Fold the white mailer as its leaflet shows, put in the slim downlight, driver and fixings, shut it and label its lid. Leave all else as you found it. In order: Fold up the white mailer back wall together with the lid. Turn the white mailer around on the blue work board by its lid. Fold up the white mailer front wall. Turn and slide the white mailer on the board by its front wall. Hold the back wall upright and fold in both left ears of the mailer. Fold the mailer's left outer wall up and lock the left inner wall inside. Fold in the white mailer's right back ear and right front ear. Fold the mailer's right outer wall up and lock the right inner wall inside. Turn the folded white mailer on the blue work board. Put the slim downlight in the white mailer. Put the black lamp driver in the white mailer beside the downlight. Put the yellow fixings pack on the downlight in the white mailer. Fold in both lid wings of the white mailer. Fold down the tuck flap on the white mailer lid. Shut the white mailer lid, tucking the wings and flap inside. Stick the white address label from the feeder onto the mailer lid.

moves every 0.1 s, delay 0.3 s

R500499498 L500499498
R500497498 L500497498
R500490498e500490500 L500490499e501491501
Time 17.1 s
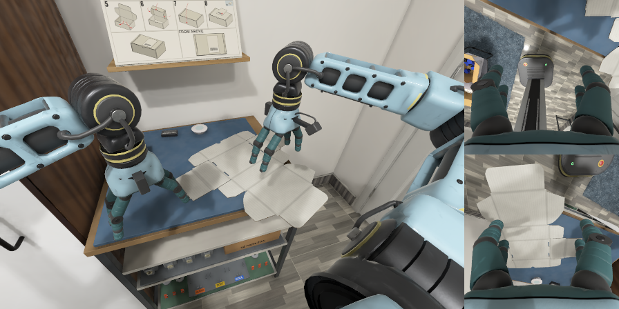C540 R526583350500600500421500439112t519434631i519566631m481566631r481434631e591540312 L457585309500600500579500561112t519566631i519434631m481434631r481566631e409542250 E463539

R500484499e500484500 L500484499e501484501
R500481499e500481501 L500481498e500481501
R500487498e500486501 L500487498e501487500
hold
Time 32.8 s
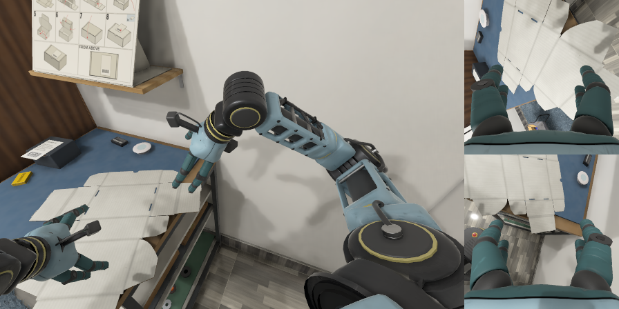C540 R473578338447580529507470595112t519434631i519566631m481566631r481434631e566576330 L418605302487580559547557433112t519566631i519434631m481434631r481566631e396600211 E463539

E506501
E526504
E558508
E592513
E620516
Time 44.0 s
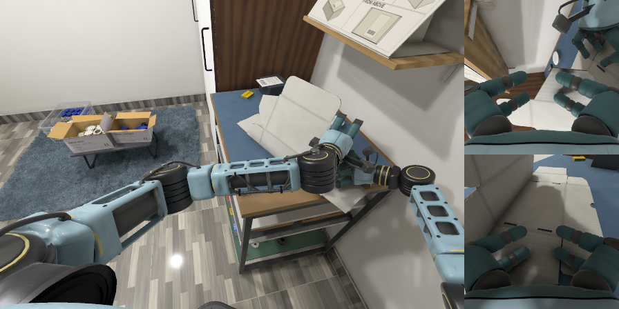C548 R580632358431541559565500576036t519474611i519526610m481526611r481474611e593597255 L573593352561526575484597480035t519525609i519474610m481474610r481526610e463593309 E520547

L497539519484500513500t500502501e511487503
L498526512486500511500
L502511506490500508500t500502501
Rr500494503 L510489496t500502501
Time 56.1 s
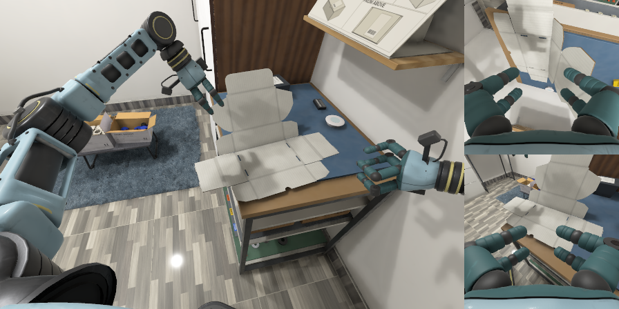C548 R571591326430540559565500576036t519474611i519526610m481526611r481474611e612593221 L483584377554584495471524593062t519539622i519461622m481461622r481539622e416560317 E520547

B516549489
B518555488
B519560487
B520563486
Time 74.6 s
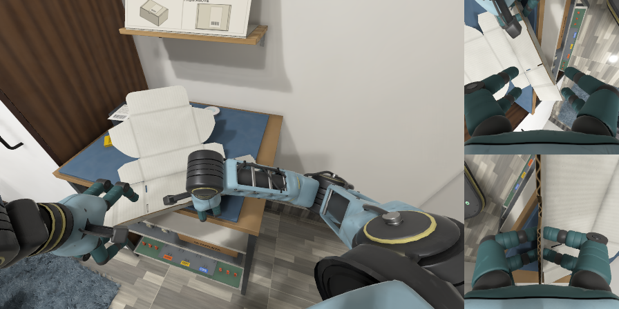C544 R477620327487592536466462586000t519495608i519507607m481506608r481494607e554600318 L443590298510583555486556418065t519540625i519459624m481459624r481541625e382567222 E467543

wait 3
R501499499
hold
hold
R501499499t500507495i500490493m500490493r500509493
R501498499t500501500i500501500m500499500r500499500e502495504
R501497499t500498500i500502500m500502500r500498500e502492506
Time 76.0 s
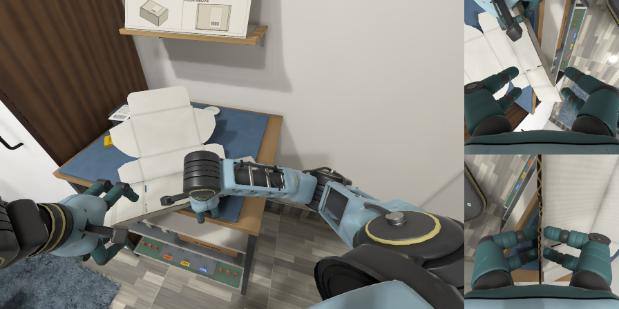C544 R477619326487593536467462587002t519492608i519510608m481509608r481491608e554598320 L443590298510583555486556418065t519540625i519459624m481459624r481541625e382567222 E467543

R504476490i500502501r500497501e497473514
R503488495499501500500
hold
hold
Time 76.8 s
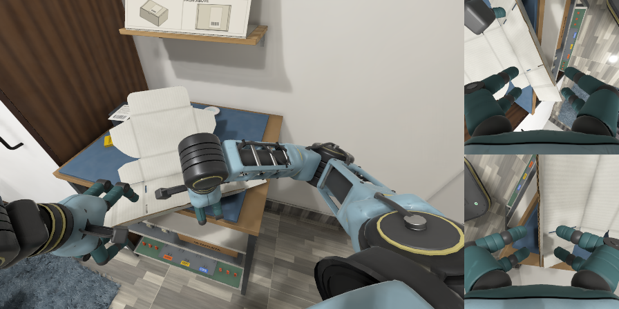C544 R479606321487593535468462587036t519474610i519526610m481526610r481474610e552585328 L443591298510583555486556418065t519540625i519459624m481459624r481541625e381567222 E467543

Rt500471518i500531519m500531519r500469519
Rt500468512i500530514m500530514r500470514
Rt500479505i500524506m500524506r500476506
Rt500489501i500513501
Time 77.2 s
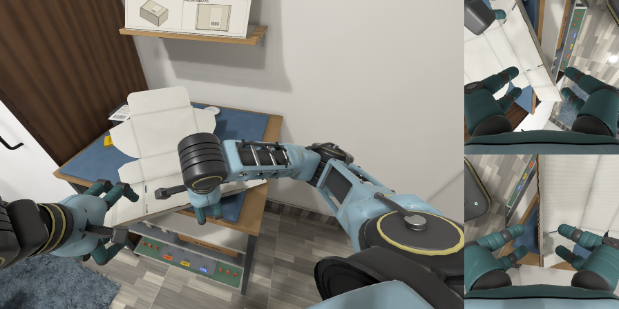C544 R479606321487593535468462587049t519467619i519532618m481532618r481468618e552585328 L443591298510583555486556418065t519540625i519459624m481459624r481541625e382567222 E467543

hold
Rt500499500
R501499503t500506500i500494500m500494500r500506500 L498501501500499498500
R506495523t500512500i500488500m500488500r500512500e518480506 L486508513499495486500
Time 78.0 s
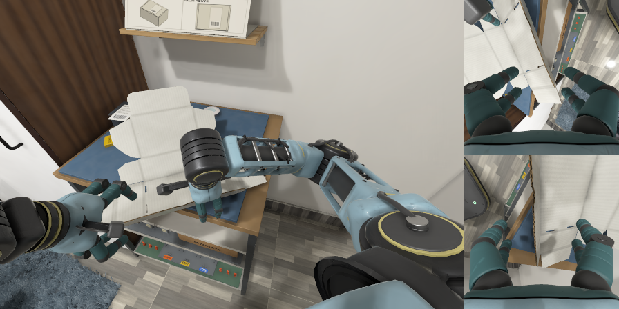C544 R480605326487593535468462587099t519443631i519558632m481558632r481442632e553583328 L441592301516582555493556417065t519540625i519459624m481459624r481541625e381568220 E467543

R517500553480503528500t500495500i500488500m500488500r500512500 L457525541490488459500
R516500548476503535500t500494500i500489500m500489500r500511500 L458525541490488459500
R515499546474504537500t500500499i500495500m500495500r500506500 L458526541490489460500
R515500546473504537500t500512500i500490499m500490499r500510499 L457526541490491466500
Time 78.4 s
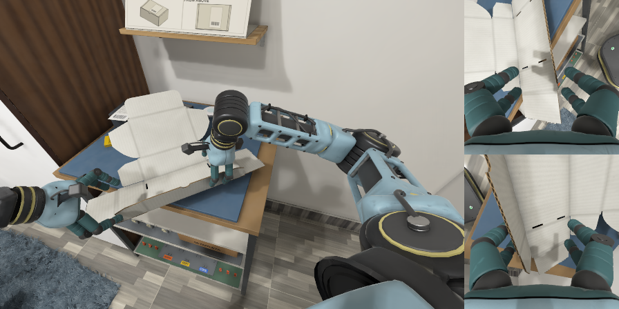C544 R486604348475594524474469592079t519450631i519546631m481546631r481454631e570575327 L427601315546572552530542414065t519540625i519459624m481459624r481541625e382576214 E467543

R514503545473504537500t500525499i500473494m500473494r500527494 L460525539491494474500
R513510544471502535500t500529497i500465490m500465490r500535490 L473518528494496484500
R512516542470500533500t500527495i500467488m500467488r500534488 L488509514497498493500
R509519533472498527500t500496501i500517504m500517504r500485504
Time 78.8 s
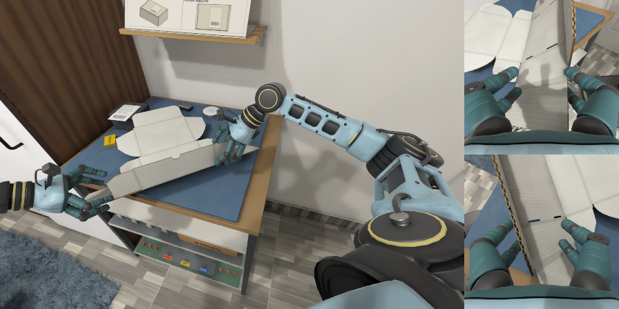C544 R490604363437578497486493599064t519454631i519534631m481534631r481464631e584574319 L412609329569552550553511416065t519541625i519459624m481459624r481541625e388585224 E467543

R506518523477498522500m500528507r500473507
R504517518480497517500t500484503i500527507m500528507
R502515515483497514500t500491501m500516502
R500510507488497509500m500510500r500496500
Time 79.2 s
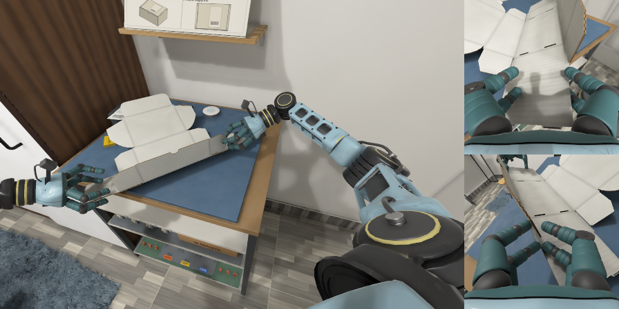C544 R494608377414544475483523596025t519473630i519515627m481515628r481484628e575583320 L407613335573547549555502417065t519541625i519459624m481459624r481541625e393584235 E467543

R497505500t500499500m500507500r500499500
Rt500506499i500490499m500490499r500510499
Rt500507499i500491499
Rt500506499i500491499m500487499r500510499 L500499498
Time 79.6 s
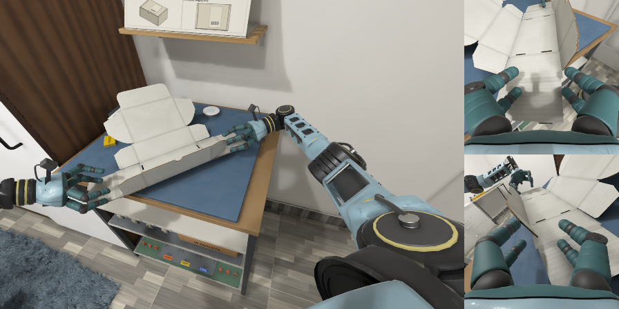C544 R495612383409523466476537590057t518461632i519533631m481536631r481466631e557585326 L407613335573547550556502417065t519540625i519459624m481459624r481541625e393584235 E467543

Rt500501500i500507500m500504500r500494501
hold
R499499497
R499498496t500499500
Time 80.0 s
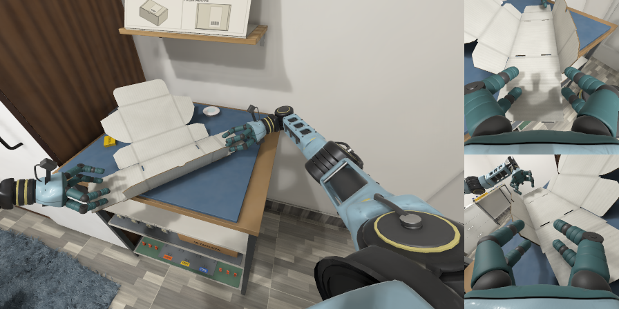C544 R494613383409523465476537590042t518467631i519525630m481526630r481475630e555584327 L407613335573547550556502417065t519540625i519459624m481459624r481541625e393584235 E467543

hold
hold
hold
R505499498 L499479497t500496494i500508492m500508492r500492491
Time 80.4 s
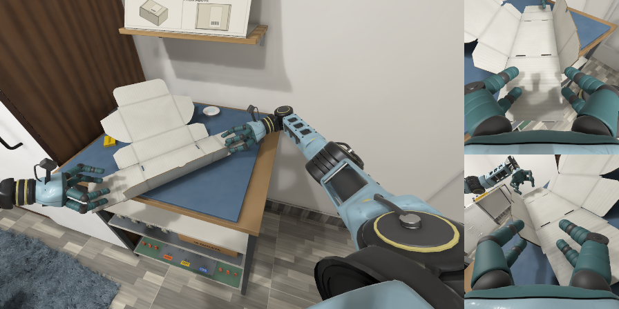C544 R494613382409523465475537589051t518466631i519534631m481533631r481466631e556585327 L407613334573547550555502417065t519540625i519459624m481459624r481541625e393584235 E467543

R512496498 L501459496500500502500t500486486i500514487m500514487r500486486
R523484498 L513450496498498510500i500513487m500513487r500487487e485479490
R528473498 L530455498495496519500t500490491i500509491m500509491r500491491e484472490
R523476498 L546465500493494528500t500499499i500503498m500503498r500497498e488467499
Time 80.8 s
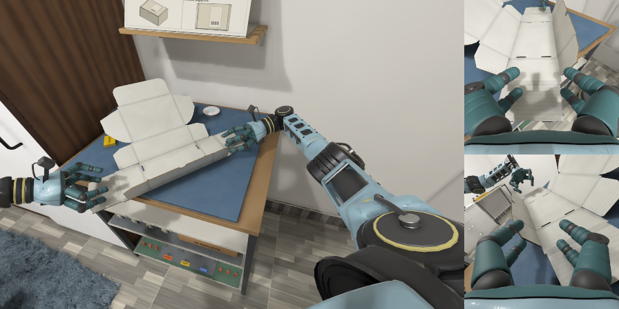C544 R495613382409523465476537589052t518466631i519534631m481533631r481466631e557585326 L407609334573547550556502417058t519537622i519464621m481464621r481536621e393584235 E467543

R512486498 L555475502492493533500t500493496i500512494m500512494r500488494e497465512
L558486503492492536500t500498498i500504498m500504498r500496498
L558495503492492536500t500491493i500513491m500513491r500487491
L558505503492491536500t500502500i500496501m500496501r500504501
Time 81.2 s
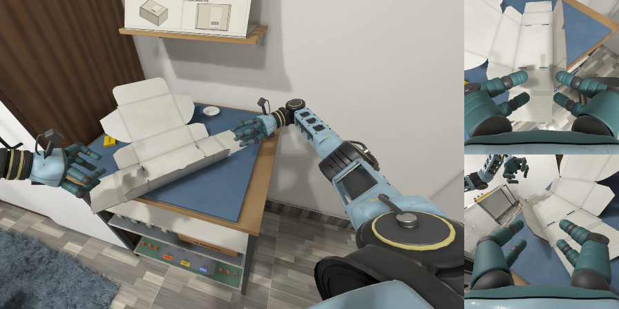C544 R503605382409524466476537590052t518466631i519534631m481533631r481466631e563583326 L417595334556567549558511419035t519526611i519475611m481475611r481525611e387575232 E467543

L558513502492491536500
L557519502492491537500
L553520502493492535500
L537513501495495524500
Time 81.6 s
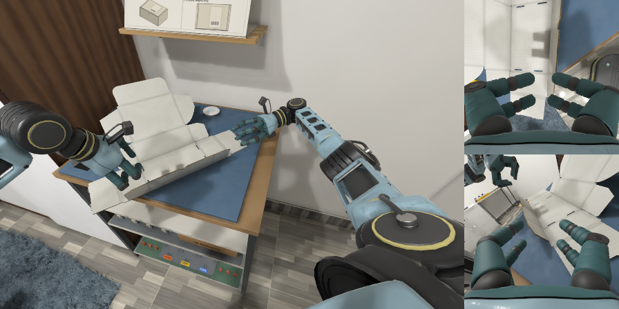C544 R504605382409523465476537589052t518466631i519534631m481533631r481466631e564583326 L437595336516588544557528423023t519521608i519482607m481482607r481518607e392563242 E467543

L518506500498497512500i500499500m500499500
L504501498
hold
hold
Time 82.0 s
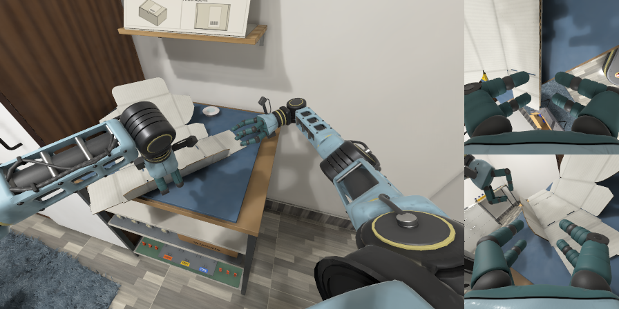C544 R503605382409523465475537589052t518466631i519534631m481533631r481466631e563583325 L453601337479591536550542424031t519524609i519477609m481477609r481524609e411555259 E467543

hold
hold
R501498498
L500500499
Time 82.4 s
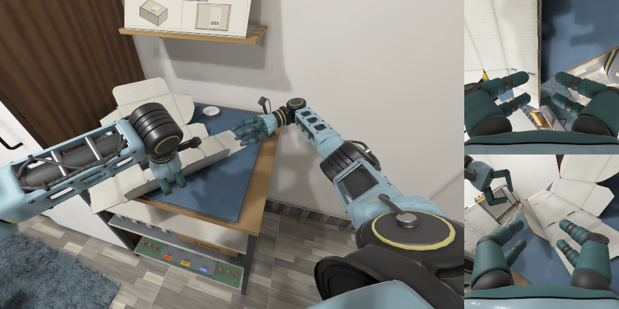C544 R503605382409523465476537589052t518466631i519534631m481533631r481466631e563583325 L453601337477590536550543425032t519524609i519476609m481476609r481524609e413555261 E467543

hold
R500499499
hold
hold
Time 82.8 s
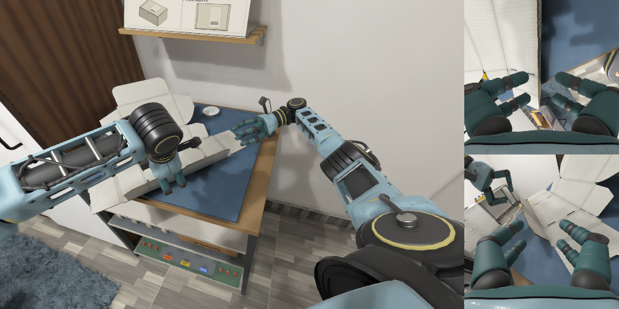C544 R504605382409523465475537589052t518466631i519534631m481533631r481466631e563583325 L454601337478590536550543425032t519524609i519476609m481476609r481524609e413555261 E467543

hold
L497511503t500495500i500505500m500505500r500495500
L494523508499500499500
L491532512t500495500i500505500m500505500r500495500e506514503
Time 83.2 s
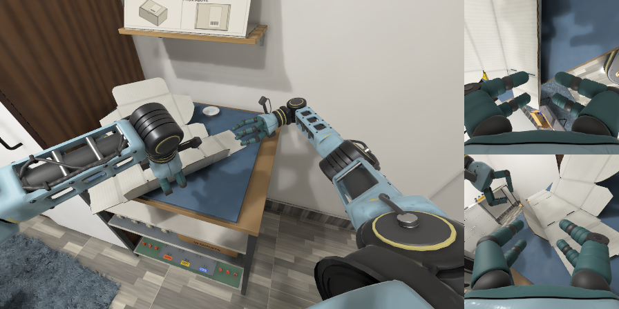C544 R504605382409523465475537589052t518466631i519534631m481533631r481466631e563583326 L454601337478590536550543425032t519524609i519476609m481476609r481524609e414555261 E467543

L491534513498500499500t500495500i500505500m500505500r500495500e507514502
L492529511t500495500i500505500m500505500r500495500e507512502
R500499497 L494523508t500495500i500505500m500505500r500495500e507511503
L496516505t500495500i500505500m500505500r500495500e504508501
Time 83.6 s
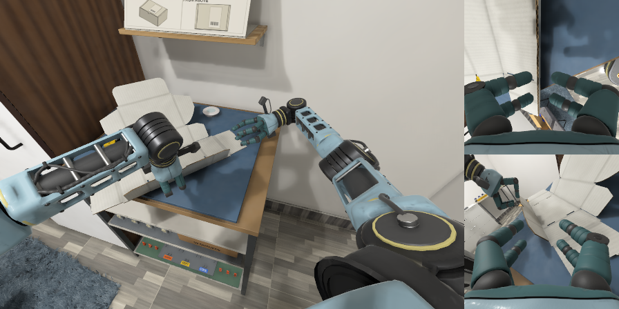C544 R504605383409523465476537589052t518466631i519534631m481533631r481466631e563583326 L452610340478591535551541424022t519519609i519481609m481481609r481519609e414559261 E467543

L497512503t500495500i500505500m500505500r500495500
L497509503t500495500i500505500m500505500r500495500
L497508502t500495500i500505500m500505500r500495500
Lt500495500i500505500m500505500r500495500
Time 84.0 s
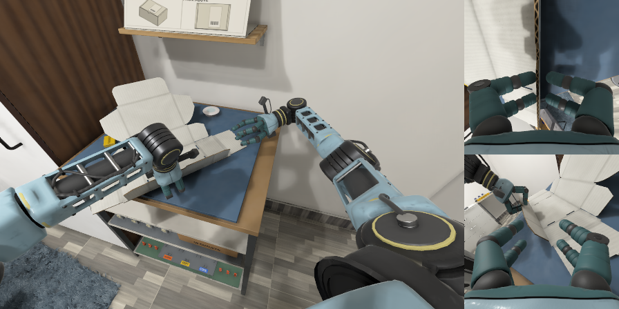C544 R504605382409523465476537589052t518466631i519534631m481533631r481466631e563583325 L450617343479592534551540424010t519512609i519487609m481487609r481513609e417562262 E467543

Lt500495500i500505500m500505500r500495500
Lt500498498i500504497m500504497r500496497
Lt500493492i500512489m500512489r500489489
Lt500488487i500518481m500518481r500483481
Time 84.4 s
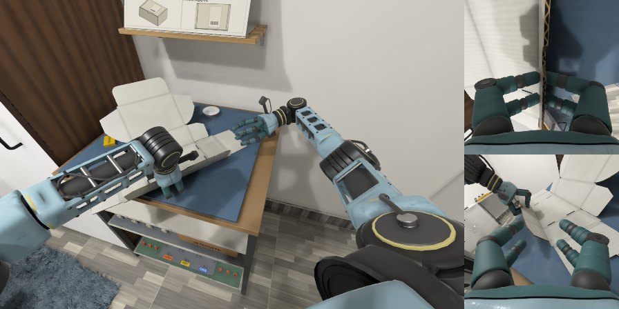C544 R504605382409523465476537589052t518466631i519534631m481533631r481466631e563583326 L449620344479592534551540424000t519507609i519492609m481492609r481508609e417563262 E467543

L500500499i500518481m500518481r500482481
Li500517483m500518483r500483483
L501499492500502500500i500517484m500517484
L502500480500505500500
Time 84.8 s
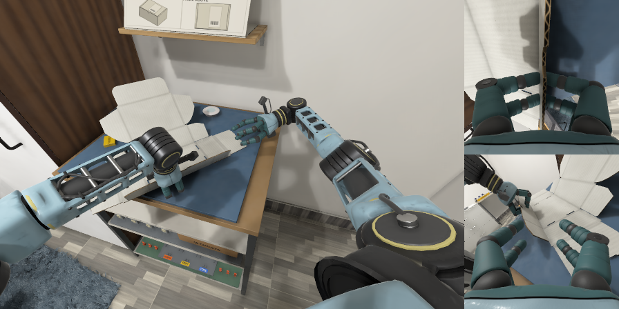C544 R504605382409523465475537589052t518466631i519534631m481533631r481466631e563583325 L449620344479592534551540424000t519506607i519493607m481493607r481506607e417563262 E467543

L504500470500507500500
L505500464500508500500
L505500463500508500500
L505501463499508500500e479499486
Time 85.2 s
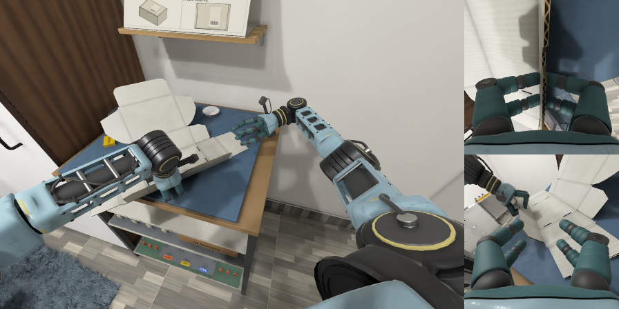C544 R504605382409523465475537589052t518466631i519534631m481533631r481466631e563583325 L449620341480591535548541422000t519506607i519494607m481493607r481506607e415563261 E467543

L504501465499508500500e480497486
L504501467499507500500
L504501470499507500500
L504500474499506500500
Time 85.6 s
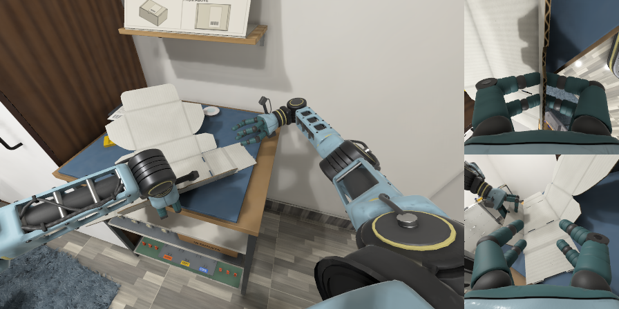C544 R504605382409523465475537589052t518466631i519534631m481533631r481466631e563583326 L452621329483591537540541418000t519506607i519494607m481493607r481506607e406564256 E467543

L503501481
L501501489
hold
hold
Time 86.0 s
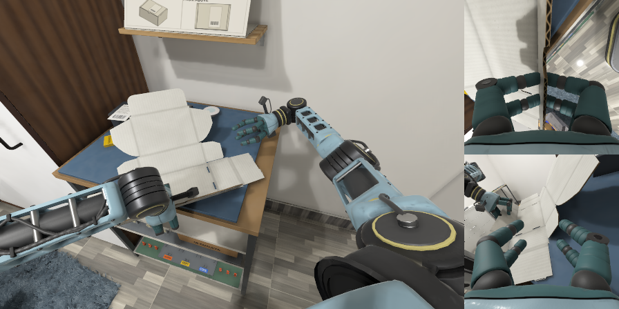C544 R504605382409523465475537589052t518466631i519534631m481533631r481466631e563583326 L453621319486591539533541415000t519506607i519494607m481493607r481506607e401563252 E467543

hold
R488505498
R476512499500499500500
R467517499
R465517499500498500500
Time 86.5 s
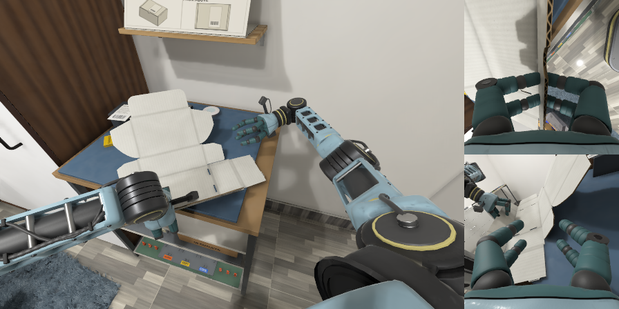C544 R504605382409523465475537589052t518466631i519534631m481533631r481466631e563583326 L453621317486591538533541415000t519506607i519493607m481493607r481506607e400563251 E467543

R466515497
R468513495
R470510492
R473506489
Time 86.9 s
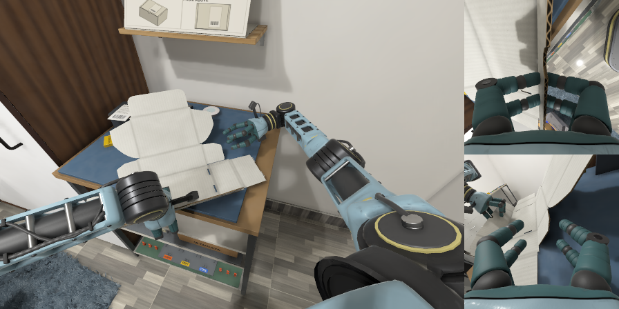C544 R494610383410523464474538589052t518466631i519534631m481533631r481466631e554583328 L453621317486591538533541415000t519506607i519494607m481493607r481506607e400563251 E467543

R474503486 L500500499500501500500
R475502485
R475501485e504509495
R477501486
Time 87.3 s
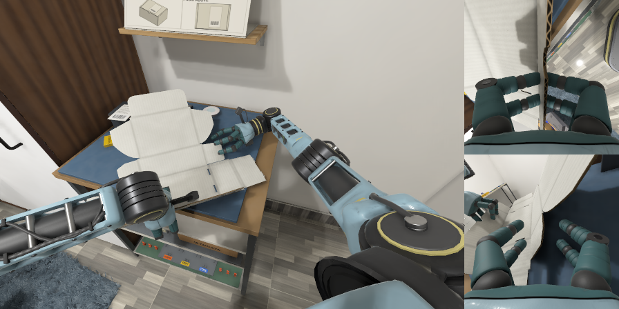C544 R483614381410523463473538589052t518466631i519534631m481533631r481466631e548585328 L453621317486591538533541415000t519506607i519494607m481493607r481506607e400563251 E467543

R485500490
R493500494
hold
hold
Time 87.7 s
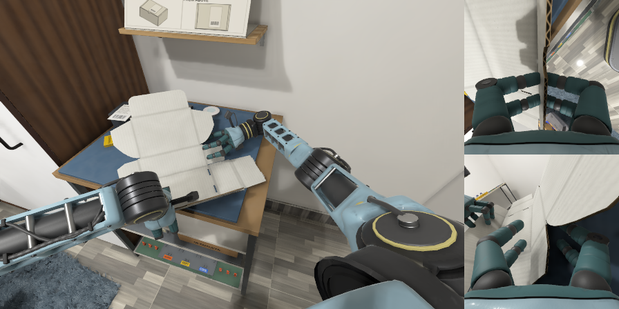C544 R474615376410523463473538589052t518466631i519534631m481533631r481466631e550589325 L453621317486591539532541415000t519506607i519493607m481494607r481506607e400563251 E467543

hold
R500499498499500499500t500505500i500495500m500495500r500505499
R500499498498500499500
R500498498497500499500t500505500r500505500
R500498497497500499500t500505500i500495500m500495500r500505500
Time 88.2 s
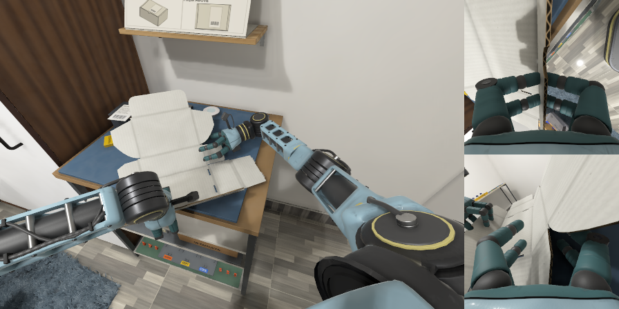C544 R473616375410523463474538589052t518466631i519534631m481533631r481466631e550590325 L453621317486591539532541415000t519506607i519493607m481494607r481506607e400563251 E467543

R501498497497500499500t500505500r500504500
R501498497497500499500t500505500i500496500m500496500r500505500
R501498497497500499500t500505500i500496500m500496500r500505500
R500498497497500499500t500505500i500496500m500496500
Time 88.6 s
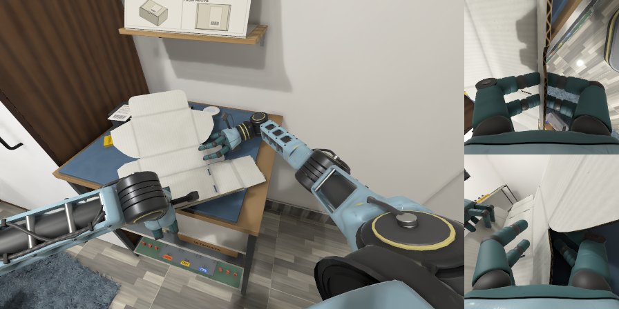C544 R473615375410523463474541587039t518473631i519528631m481528631r481472631e550589325 L453621317486591539532541415000t519506607i519493607m481494607r481506607e400563251 E467543

R500499497497500498500t500505500i500496500m500496500r500504500
R500499497497500498500t500505500i500496500m500496500r500504500
R500499497497500499500t500505500i500496500m500496500r500504500
R501498497497500499500t500505500i500496500m500496500r500504500
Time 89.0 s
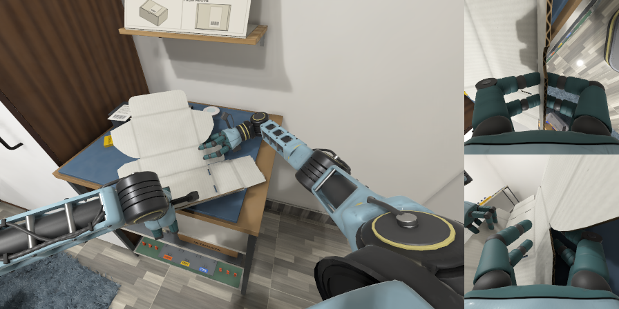C544 R473615375411523462475545586029t518479631i519524631m481523631r481477631e550589325 L453621317486591539532541415000t519506607i519493607m481494607r481506607e400563251 E467543

R501498497497500499500t500505500i500496500m500496500r500504500
R501498497497500499500t500505500i500496500m500496500r500504500
R500498497497500499500t500505500i500496500m500496500r500504500
R500498497497500499500t500505500i500501500m500501500r500504500
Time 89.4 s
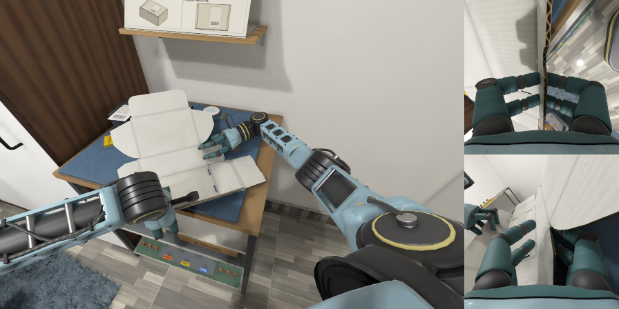C544 R473615374411523461475549584019t518485631i519520631m481519631r481482631e550589325 L453621317486591539532541415000t519506607i519493607m481494607r481506607e400563251 E467543

Rt500505500r500504500
R500499497t500505500r500504500
Rr500504500
Rr500504500
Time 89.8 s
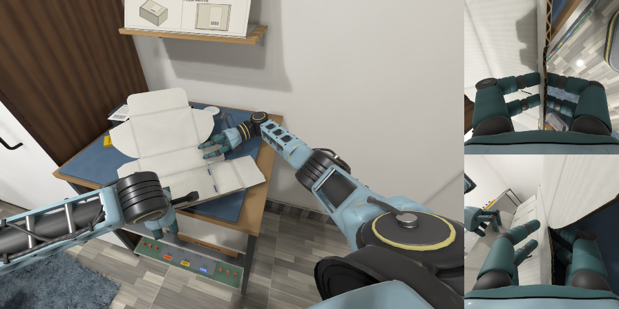C544 R473615374411522460476552582010t518491631i519518631m481516631r481486631e550589325 L453621317487591539532541415000t519506607i519493607m481494607r481506607e400563251 E467543

Ri500499500r500501500
Rt500508496i500486496m500486496r500512495
Rt500501500i500495500m500496500r500504500
Rt500499501i500502501m500497501
Rt500499501i500498500m500501501r500501500
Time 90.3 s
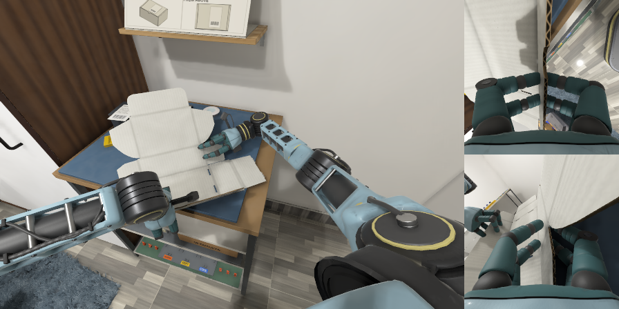C544 R473615373411522460476553582008t518496631i519519631m481518631r481491631e550589325 L453621317486591539532541415000t519506607i519494607m481494607r481506607e400563251 E467543

Rt500512494i500479491m500482492r500518490
Rt500522485i500464479m500467479r500532477 Lt500489491m500517485r500483482
Rt500525481i500460471m500463472r500537468
Rm500465473
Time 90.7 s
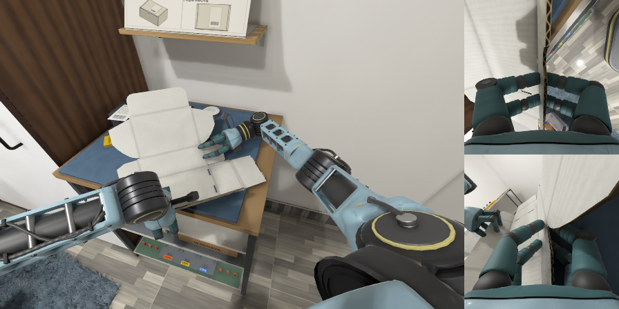C544 R473615373411522460476553582003t518497631i519517631m481512631r481494631e550589325 L453621317486591539532541415000t519506607i519494607m481494607r481506607e400563251 E467543

R500499499500500500500t500523482
Rt500522483r500535470
hold
R501499499501500500500
R501499498504500500500
R502499496508499501500
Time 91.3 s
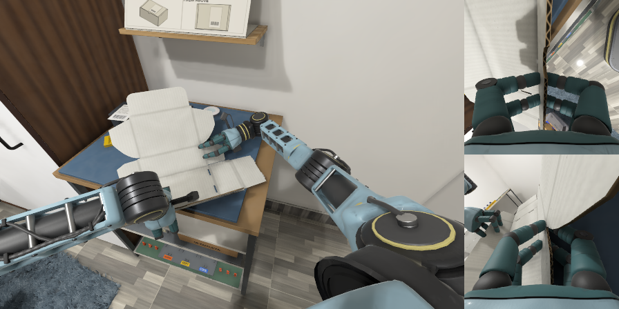C544 R473615373411522459476553581000t519500629i519513630m481508629r481496629e550589325 L453621317486591539532541415000t519506607i519494607m481494607r481506607e400563251 E467543

R502499495510499501500
R502499494511499502500
R502500494511499501500
R502500494511499501500
